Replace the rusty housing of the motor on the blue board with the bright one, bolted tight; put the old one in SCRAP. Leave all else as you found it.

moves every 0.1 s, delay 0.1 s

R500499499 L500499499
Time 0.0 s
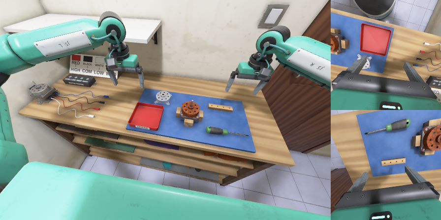C551 R586594355500600500401500514110e645553284 L460585353500600501401500513110e376543315 E509550

B499505499
B495518495
B491533490
B488543487
B488544488
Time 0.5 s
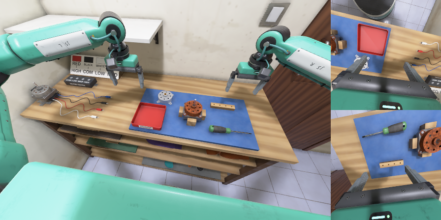C551 R585594355500600500401500514110e644552284 L460585353500600501401500513110e375543315 E509550

B490537490
B494521494
hold
hold
hold
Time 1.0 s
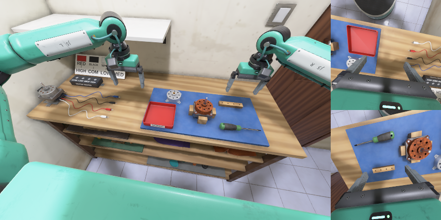C551 R587594356500600500401500514110e645553284 L461585353500600500401500514110e376543316 E509550

hold
hold
hold
hold
hold
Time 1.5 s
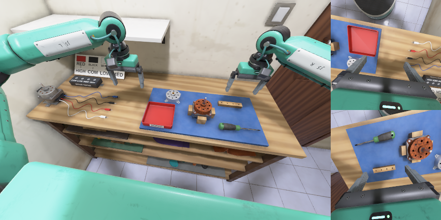C551 R586594355500600500401500514110e645553284 L460585353500600501401500513110e376543315 E509550

E497500
E479500
E453500
E430500
E427500
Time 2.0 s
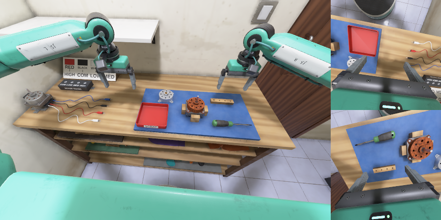C551 R567594366500600500400500500110e635553304 L443585346500600501400500499110e365543296 E501550

E446500
hold
hold
hold
hold
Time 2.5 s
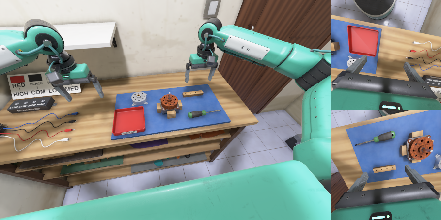C551 R540594376500600500402500481110e619553327 L422585332500600500402500480110e355543269 E490550

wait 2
R501500496500506500460 L514494501501500497460
R503502492500513500460 L530488503501500493460
R505504489500519500460 L544483504502500490461
R505505488500522500478 L551481505502500488500
R505505487500525500500 L556479506503500487500e519494524
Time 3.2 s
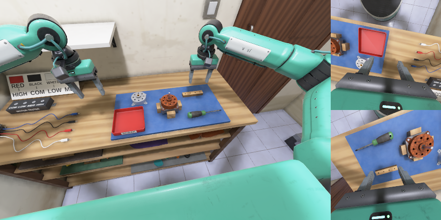C551 R541595373500600500400500501060e622553326 L435581334510599503402510480059e359542276 E490550

R505505486500526500500 L559478507503500486500e520493524
R506505486500527500500 L561476507503500485500
R506506486500527500500 L561476506503500485500
R506506486500527500500 L560477507503500485500
R505507486500526500500 L560476506503500485500e525499524
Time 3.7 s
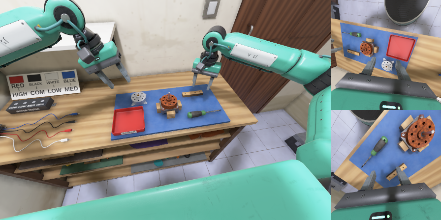C551 R544599366500600500412500547060e626555322 L465569339534594508408535482059e370540289 E490550

R506510485500526500500 L560476506502500485500e526498523
R506513484500527500500 L559476506503500485500
R506518484500527500500 L557477506503500486500
R506521484500527500500e510506491 L552478506503500487500
R506523484500525500500e509507491 L544481505502500489500
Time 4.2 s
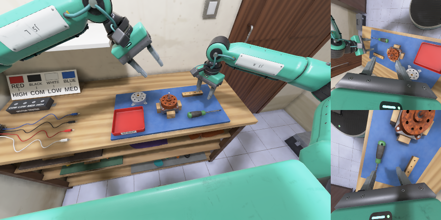C551 R547606359500600500443500582060e632558317 L496557343557582511420558484059e385539301 E490550

R506522485500524500500e509507491 L535485503502499491500
R504520486500520500500 L520491501501499494500
R503516488500516499500 L506496500501500497500
R501509493500510500500
hold
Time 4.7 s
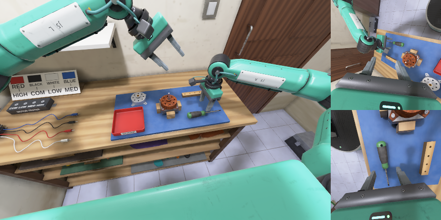C551 R550618353500600500477500597060e635561314 L508553345565575513427567485059e390539305 E490550

hold
hold
hold
hold
R498498498 L498498497
hold
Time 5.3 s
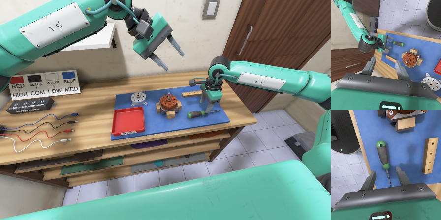C551 R550618353500600500478500598060e635561314 L508553345565575513427567485059e390539305 E490550

hold
hold
R499505499500499499500
R499513499500498499500
R498519499500497500500
R498522498
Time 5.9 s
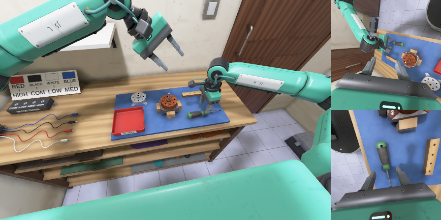C551 R550621352500600500477500597060e635563314 L508553344565575513427567485059e390539305 E490550

R499521498
R499520499500499500500
R499516499
R499513499
R500506499
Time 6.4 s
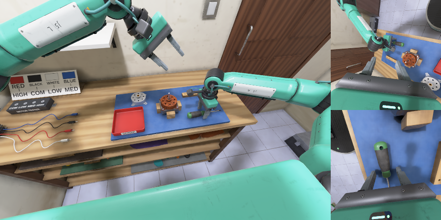C551 R550632352500600500475500597060e634567314 L508553344565575513427567485059e390539304 E490550

hold
hold
hold
R499499499501500500460
R499499499501500500460
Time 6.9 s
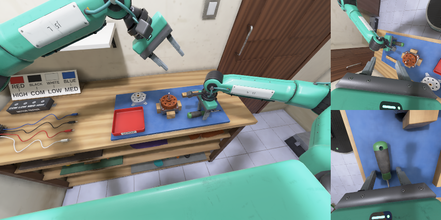C551 R550633352500600500475500597059e634567314 L508553344565575513427567485059e390539305 E490550

R499499499500500500460
R499499499500500500463
hold
hold
R499495499
R499489499
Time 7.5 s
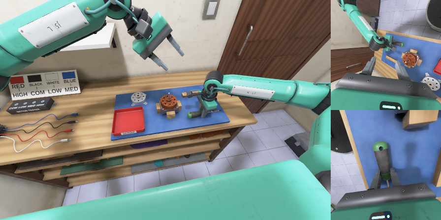C551 R550633352500600500475500597026e634567314 L508553344565575513427567485059e390539305 E490550

R499481499499500503500 L499500499
R498475499498501508500 L501502499
R496470499497501514500 L506507499
R495469498496502520500 L512513500
R494468498495502524500 L517519501
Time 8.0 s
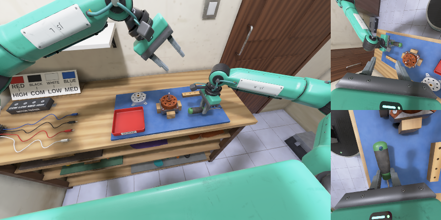C551 R549622352486599497475500597026e640565308 L510555345565575513427567485059e391540306 E490550

R493468499495502526500 L521525503
R493467499495502526500 L524528503
R494467499494502525500e514496480 L524528503
R494468499495501523500 L524529503e521509510
R495472500496501520500 L524528504e520508509
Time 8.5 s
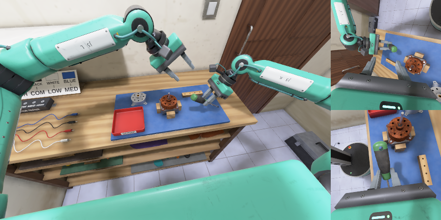C551 R546605352444582488479500598026e648562297 L521568347565575513427567485059e400545311 E490550

R496480499497501514500 L524527504e523511510
R498491499499501507500 L524529503
L523527503
L522526502
L520523502
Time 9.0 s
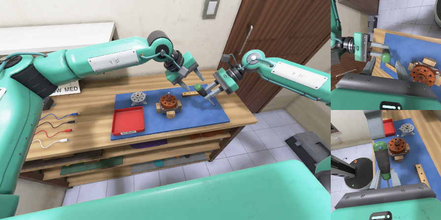C551 R544598352431571486480499598026e649563294 L534583350565574513427567485059e411552316 E490550

L518520502
L515517502
L512514501
L508509500
hold
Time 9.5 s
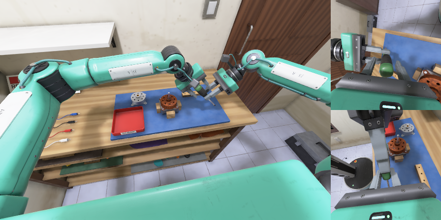C551 R544599352431571486480500598026e649563294 L543593352565574513427567485059e418556318 E490550

hold
hold
hold
L499498497
L498498496
hold
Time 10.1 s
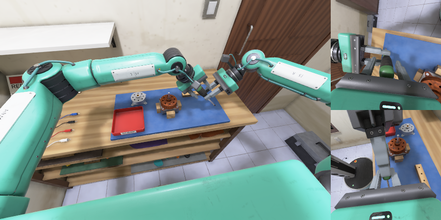C551 R544599352431571486480500598026e649563294 L543593351565574513427567485059e418556318 E490550

hold
hold
L499499498500500500460
L499499498500500500460
L499499499500500500460
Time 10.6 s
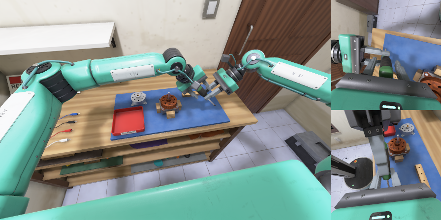C551 R544599352431571486480500598026e649563294 L543593351565574513427567485033e418556318 E490550

L499499499500500500467
hold
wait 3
R499499498500500500534
hold
hold
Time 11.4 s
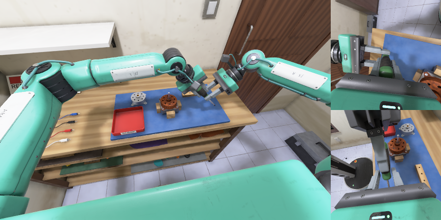C551 R544599352431571486480500598056e649563294 L543593351565575513427567485029e418556318 E490550

R500498499
hold
R501497500500500501500
R502493500500500503500 L497496499501501502500
R504489500499500505500 L491490499502502506500
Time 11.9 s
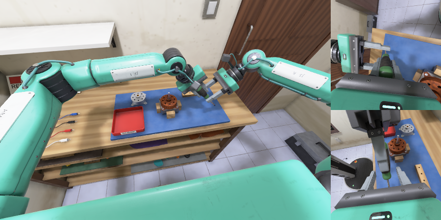C551 R545597352429569486480500598060e650563294 L543593351565575513426566486029e418556318 E490550

R506485500499500507500 L486484500502504510500
R508482500499500508500 L481481500502506513500
R508481501499500508500 L479480500502507515500
R507484501498500507500 L476479501502508517500
R505489500499500505500 L475480501501510518500
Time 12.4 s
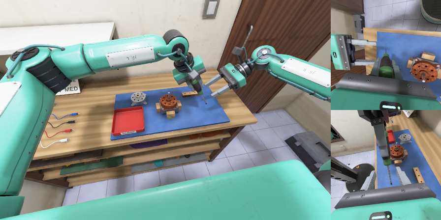C551 R549589353421559484480500598060e652562290 L533584351546588510412547496029e420543317 E490550

R502494499 L475483501501510519500
L476487501501510518500
L476491502500510518500
L477494502499510517500
L479497501499509516500
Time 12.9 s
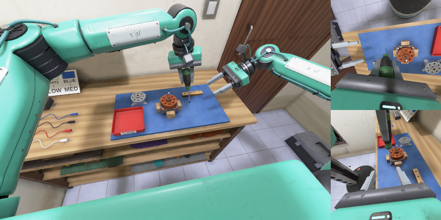C551 R550588353420558484480499598060e652562289 L521578353517599503402516514029e426532316 E490550

L483499501499508514500
L486500500498507511500
L490499500499504507500
L494499499500502503500
hold
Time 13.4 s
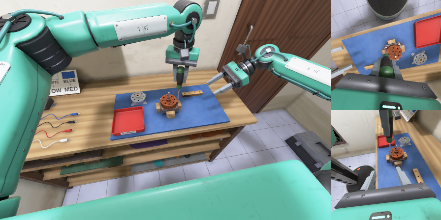C551 R550588353420558484480499598060e652562289 L515579353500600500403500523029e430529316 E490550

L499499499500500500500
hold
hold
hold
L500504498499494500500
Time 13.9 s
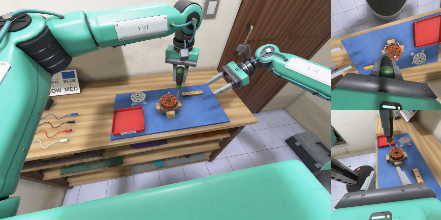C551 R550588353420558484480499598060e652562289 L515579353500600500403500523029e430529316 E490550

L501510498499487500500
L501513499499484500500e503503501
L500511499500485499500
L499509499501491499500
L499508498501492500500
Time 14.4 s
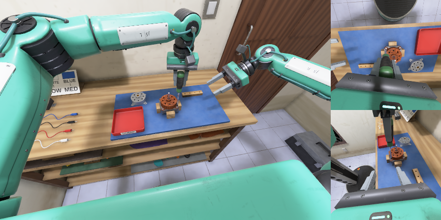C551 R550588353420558484480499598060e652562289 L515585353500600499400500501029e430530316 E490550

L499505499500475500500
L500502499499453500500
L499502499499440500500
L499502499500437500500e503490497
L499502499500437499500
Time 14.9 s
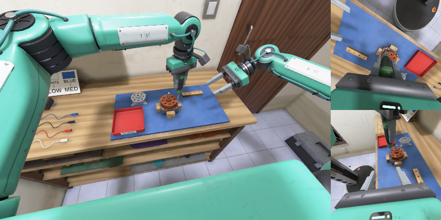C551 R550588353420558484480499598060e652562289 L515585353500600499429500430029e430527315 E490550

L500502499500437499500e504487496
L500502499500437500500
L500501499500437500500
L500501499501437500500
L499501499501437499500e507484494
